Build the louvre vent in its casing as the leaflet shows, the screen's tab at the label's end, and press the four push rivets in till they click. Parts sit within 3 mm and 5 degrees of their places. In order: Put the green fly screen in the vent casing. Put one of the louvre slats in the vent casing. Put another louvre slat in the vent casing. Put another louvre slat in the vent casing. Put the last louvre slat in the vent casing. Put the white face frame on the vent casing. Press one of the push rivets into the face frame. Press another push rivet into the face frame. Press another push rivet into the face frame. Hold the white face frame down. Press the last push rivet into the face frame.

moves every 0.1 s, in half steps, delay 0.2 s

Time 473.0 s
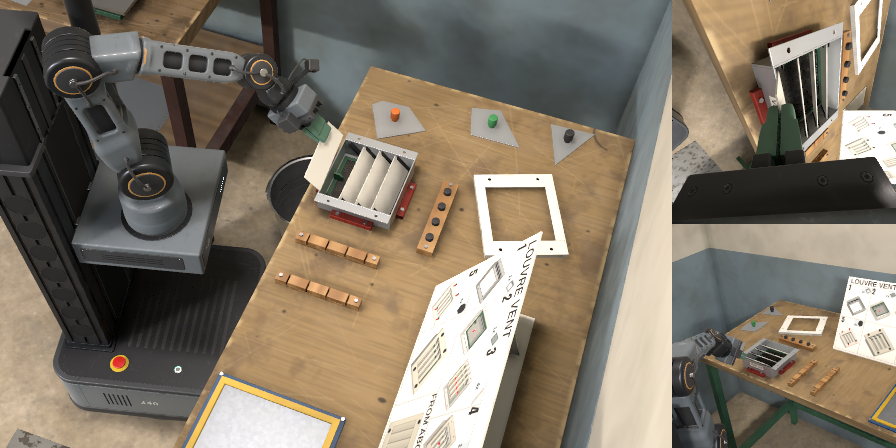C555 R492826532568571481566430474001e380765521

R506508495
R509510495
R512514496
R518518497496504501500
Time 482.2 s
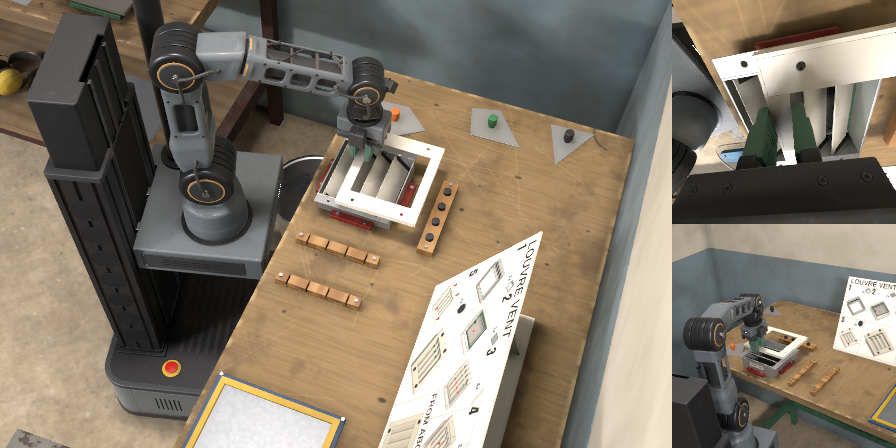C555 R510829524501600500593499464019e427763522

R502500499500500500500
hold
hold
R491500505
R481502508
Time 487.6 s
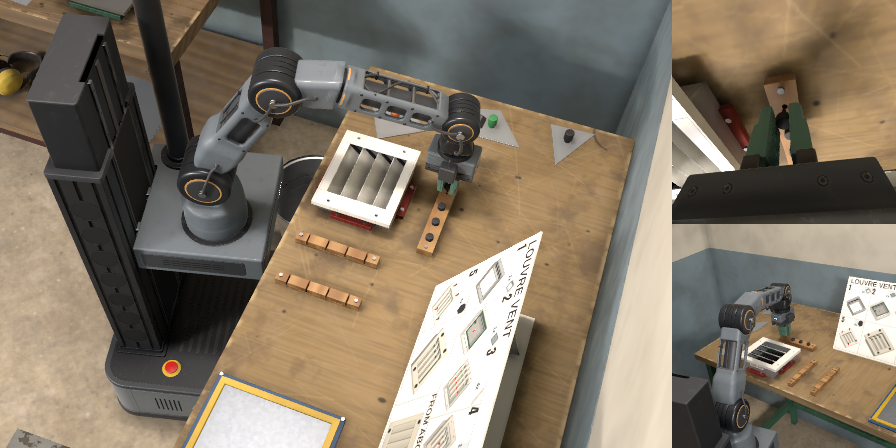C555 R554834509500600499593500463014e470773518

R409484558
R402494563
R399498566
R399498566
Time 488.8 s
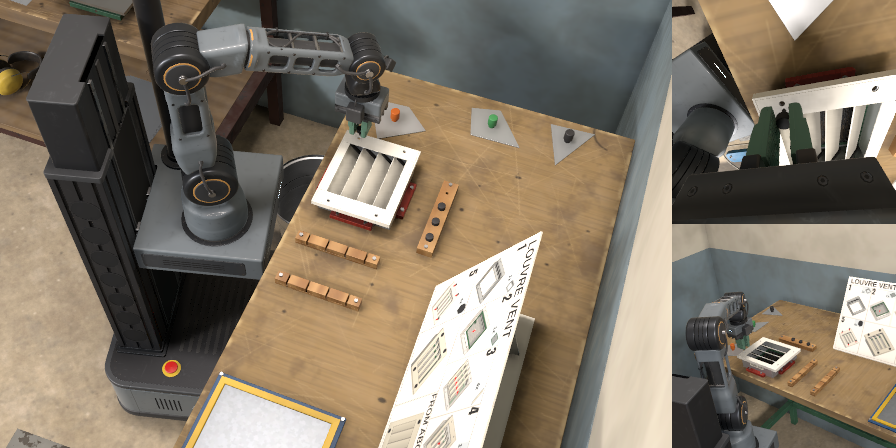C555 R510827538500600499593500463014e428763522

hold
R498506501
R498510501
R497514500
R499516498
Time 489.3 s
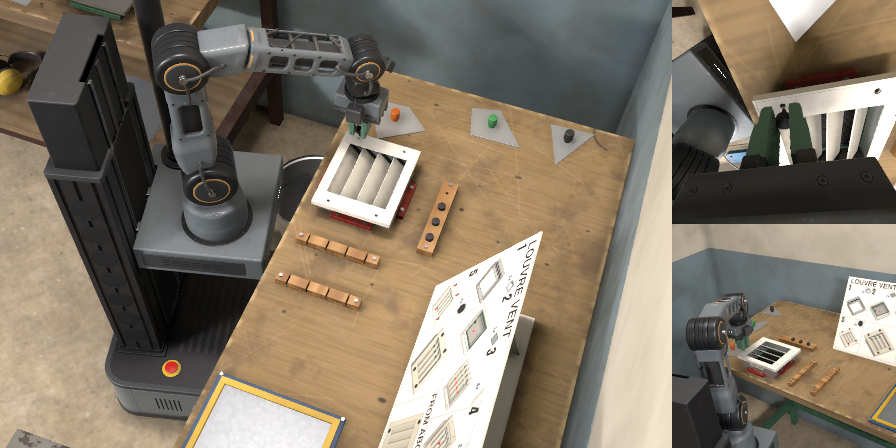C555 R510828539500600500593500463014e428763522

R500510500
hold
hold
hold
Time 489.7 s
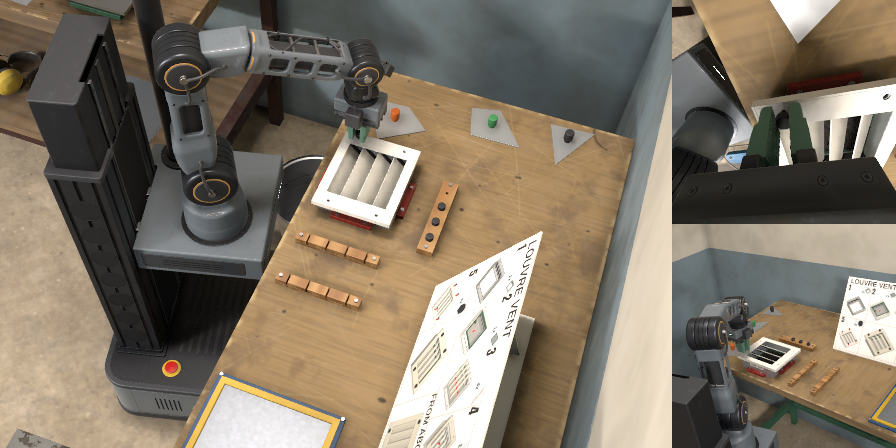C555 R509831539500600500593500463014e428763522

R500510500
R500518500
R500522500
R500522500
R500522500
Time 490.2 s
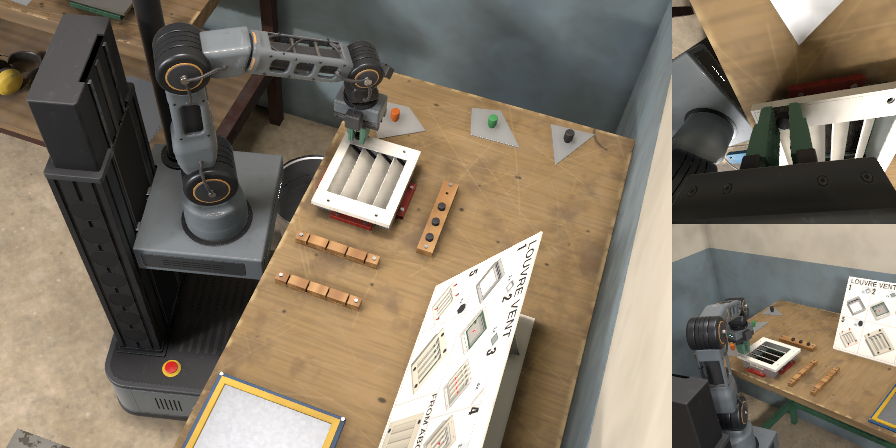C555 R509833539500600500593500463014e429763522

R500518500
R500506500
R500496500
R500492500
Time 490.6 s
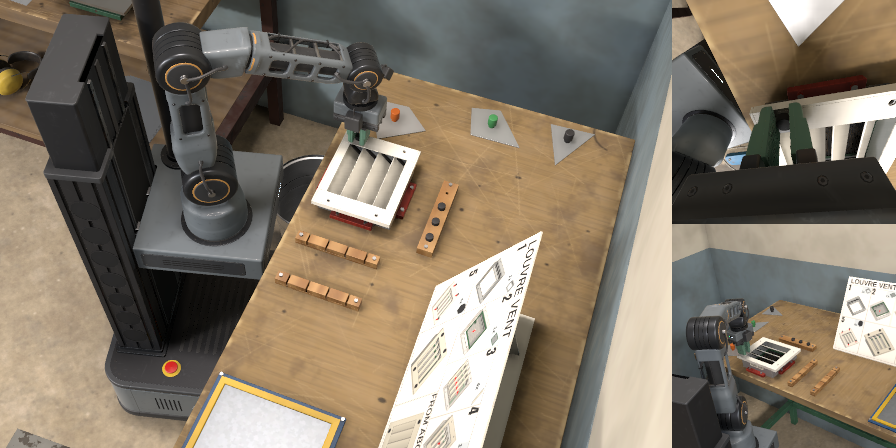C555 R509833539501600500593499463014e429763522

R500490500
hold
hold
hold
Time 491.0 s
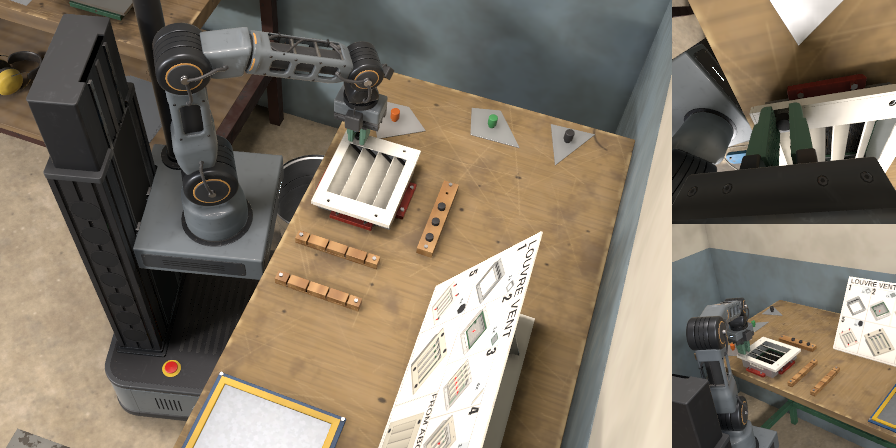C555 R509833539500600500593500463014e429763522

R500502500
R500506500500500500510
R500504500500500500508
hold
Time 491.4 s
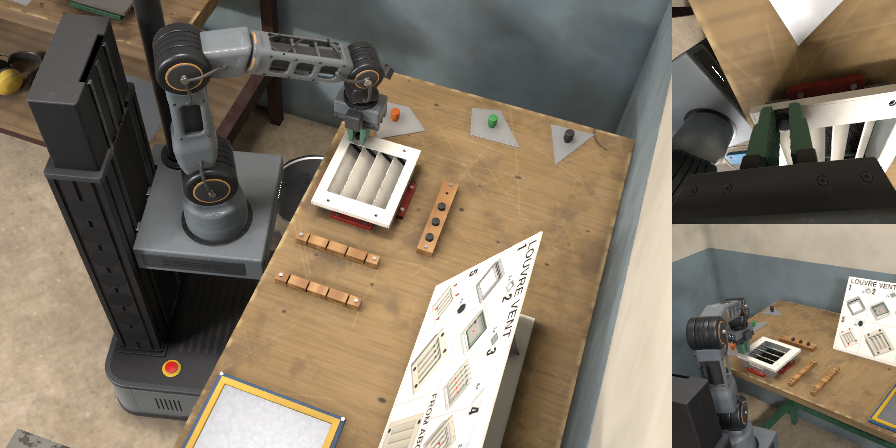C555 R509833539500600500593500463014e429763522

hold
R500498500
R500486500
R505472496
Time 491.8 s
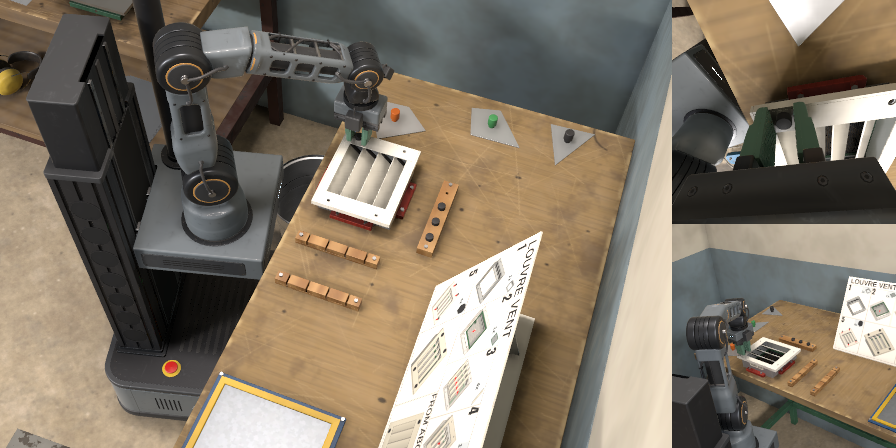C555 R509833539500600500593500463022e429763522

R519470482
R537480463500500500510
R561492442
R578500427
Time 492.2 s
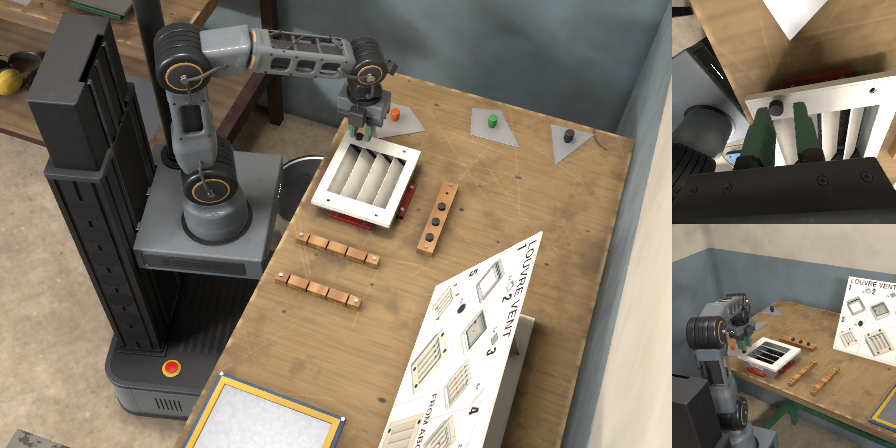C555 R512828536500600500593500463022e429763522

R589502418
R589504416
R589504416
R587508417
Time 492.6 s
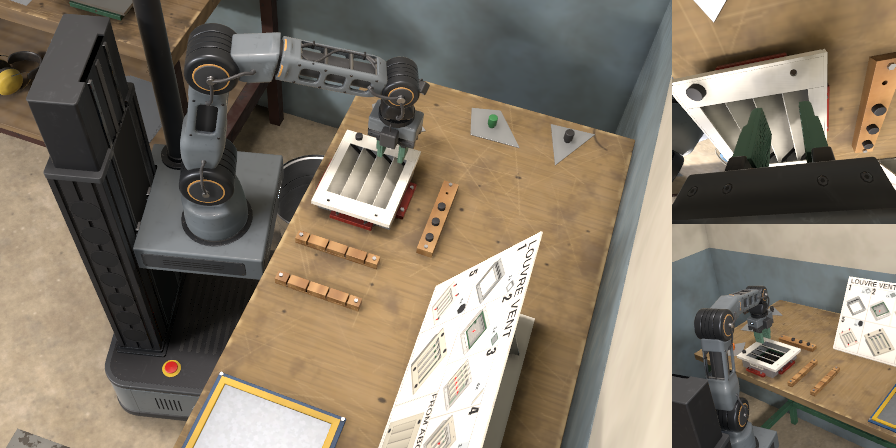C555 R526827523500600500593500463032e442764522

R584518422
R574530432
R547536456
R522534480
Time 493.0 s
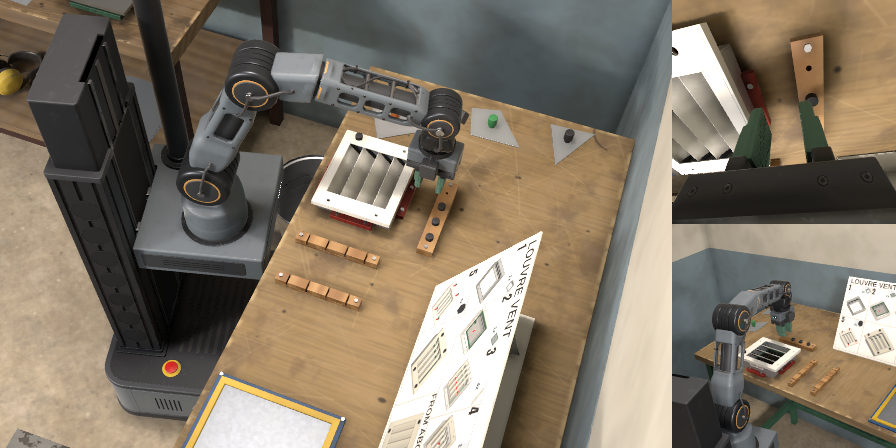C555 R546830504500600500593500463032e461769518

R506522495
hold
hold
hold
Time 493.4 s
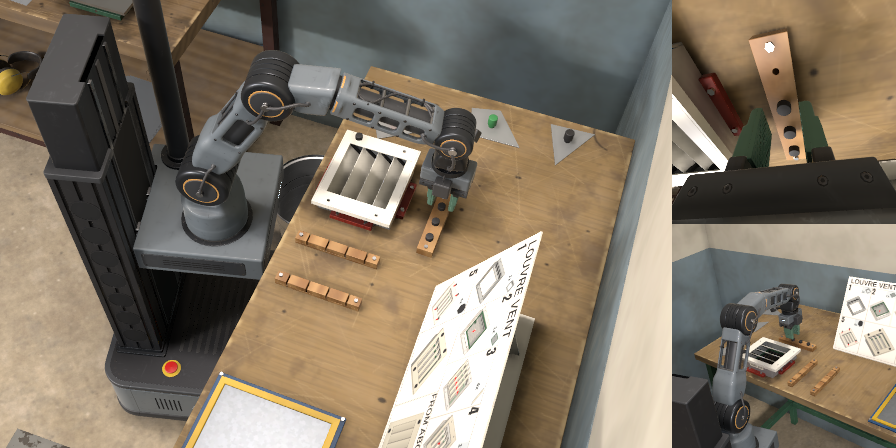C555 R551836499500600500593500463032e468773515

R500510500
R500520500
R500524500
R500522500
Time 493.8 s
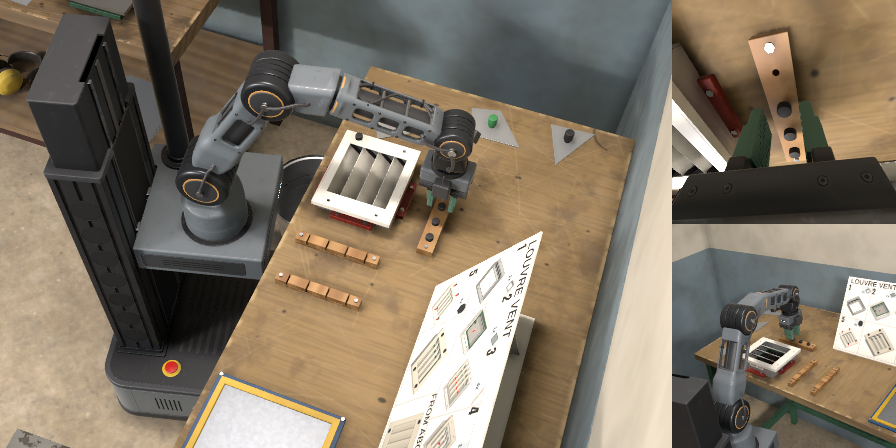C555 R550837499500600500593500463032e468773515

R500514500
hold
hold
R500500500500500500468
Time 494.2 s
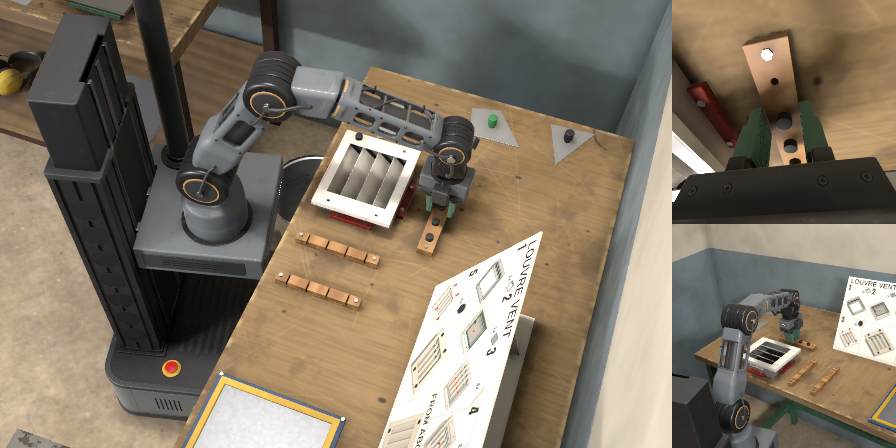C555 R551841499500600500593500463032e469773515

hold
hold
hold
hold
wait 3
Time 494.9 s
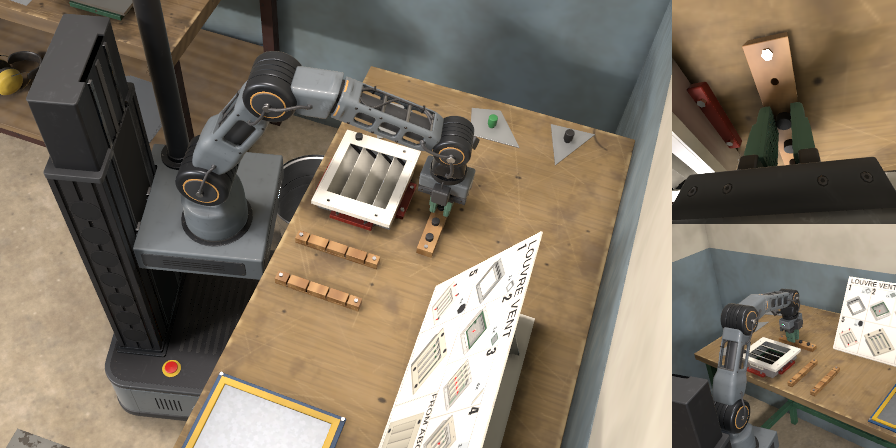C555 R551841499500600500593500463017e469773515

R500496500
R500486500
R500470500
R496448505
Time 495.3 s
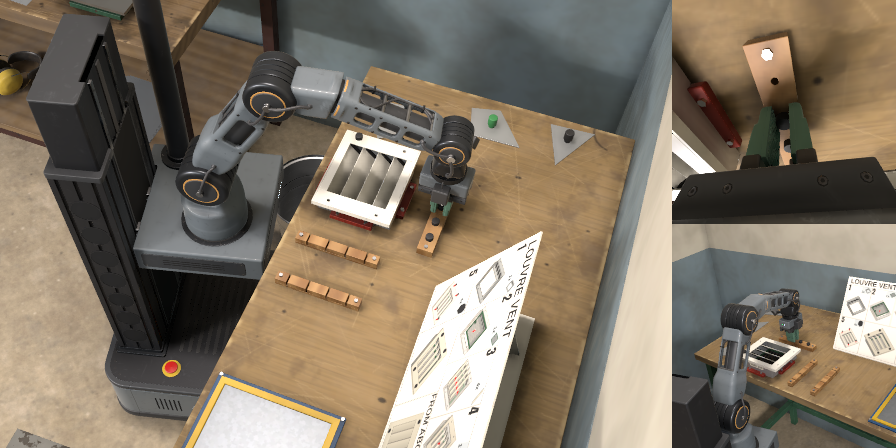C555 R551841499500600500593500463014e469773515

R491434515
R478442537
R464462561
R451480581
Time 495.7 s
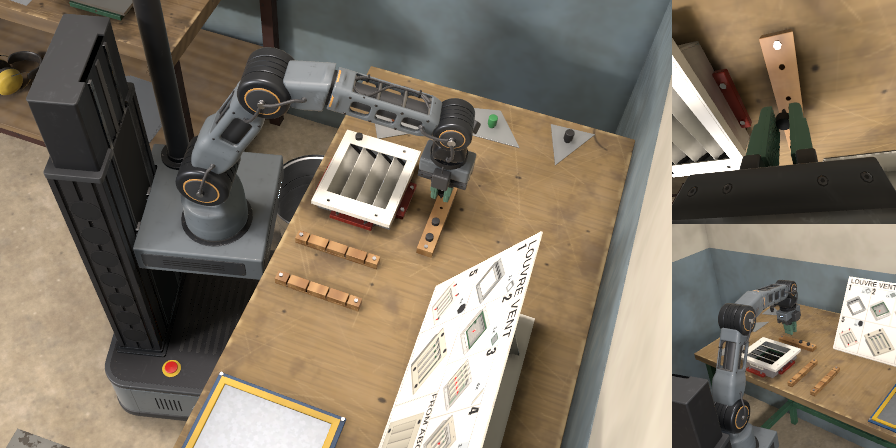C555 R549829502500600499593499463014e467772516

R446490590
R446498590
R450500579
R465506555
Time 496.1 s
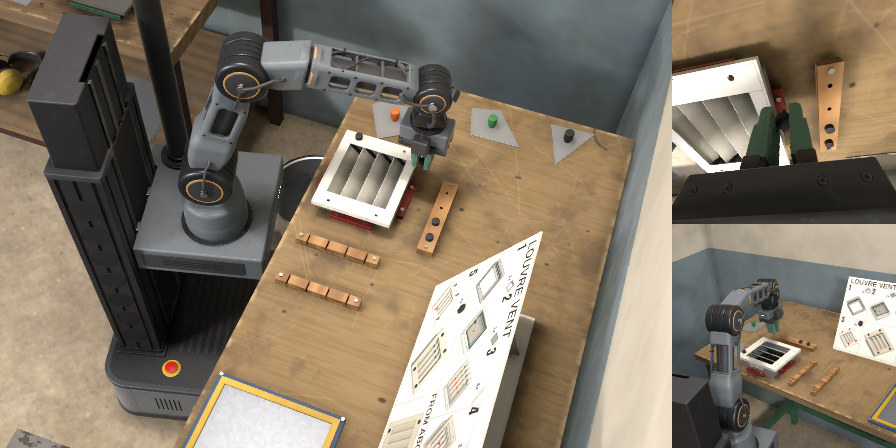C555 R539826519500600499593499463014e456767521

R480510533
R493512513
R498510504
hold
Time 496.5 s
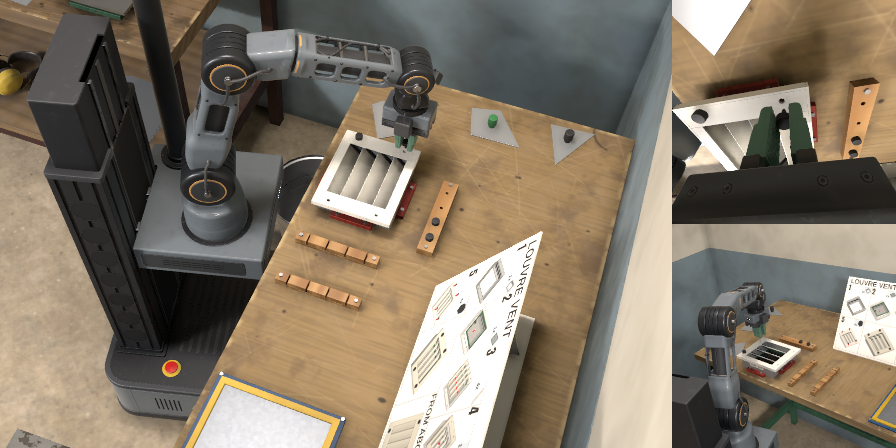C555 R533827529500600499593500463014e449765523

hold
hold
R501506502
R501512502
R501516502
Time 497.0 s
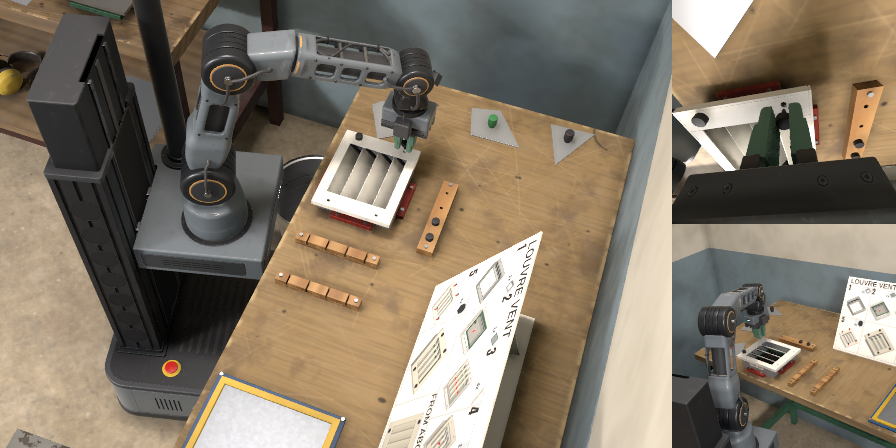C555 R533828529500600500593500463014e449765523

R500516500
hold
hold
R500500500
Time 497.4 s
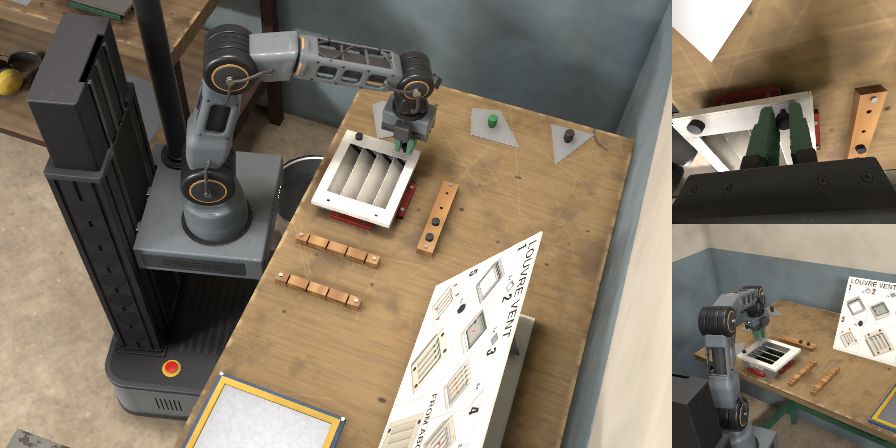C555 R533831530500600500593500463014e450765524

hold
hold
R500508500
R500518500
R500522500
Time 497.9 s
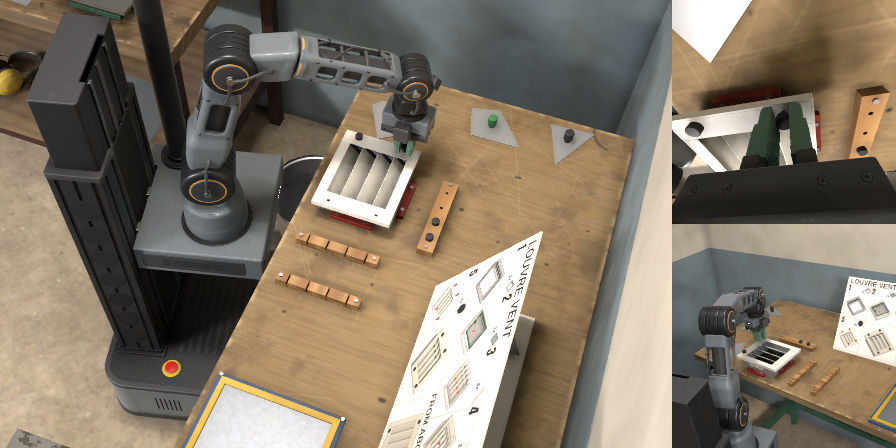C555 R533831530500600500593500463014e450765524

R500520500
R501520502
R501518502
R501508502
